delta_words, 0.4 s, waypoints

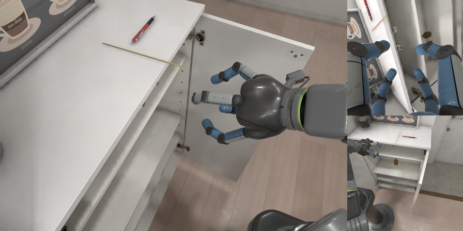R 80 356 294, -59 60 54, -19 55 -81, 68, tips 0 -47 147, 37 0 147, 0 37 147, -37 0 147. Camera 1521, 1 80 60, 100 -1 0

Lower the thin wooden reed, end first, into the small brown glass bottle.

R left 3 down 25 away 84 tipaway 7 ccw 13 tipleft 17 close 33t500521500i486500500m500486500r514500500
